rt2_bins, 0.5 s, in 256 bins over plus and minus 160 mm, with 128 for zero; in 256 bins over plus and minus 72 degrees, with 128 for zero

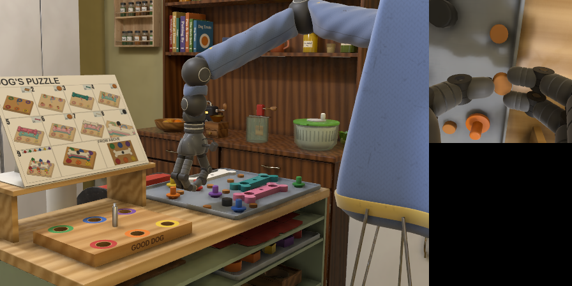R 757 -147 941, 1 -1 -100, 2 100 -1, 11, tips 0 -18 158, 15 16 160, -15 14 159. Base. Camera -244 1116 1338, 58 -80 -15, -81 -59 1

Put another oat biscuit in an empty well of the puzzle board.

0 144 221 129 128 128 146 255 128 128 128 128 127 128 128 127 128 128 128 128
